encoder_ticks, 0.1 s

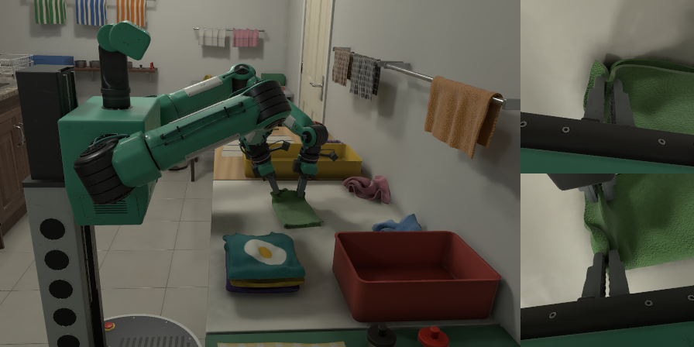R joints 113 -9 -115 95 -96 61 107, 527 177 47, 42 8 -91, 2 -100 -8, 5. L joints 111 27 -125 89 -65 75 52, 611 175 37, -15 6 -99, 1 -100 -7, 8. Torso joints 503. Base. Camera 315 -1192 610, 11 93 -34, 99 -10 3
3335,1948,738,3133,957,2741,3266,5,3313,2359,631,3066,1309,2906,2635,8,503,0,0,2048

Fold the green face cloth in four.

3351,2015,751,3194,934,2698,3272,5,3330,2307,630,3033,1329,2965,2666,5,503,0,0,2048
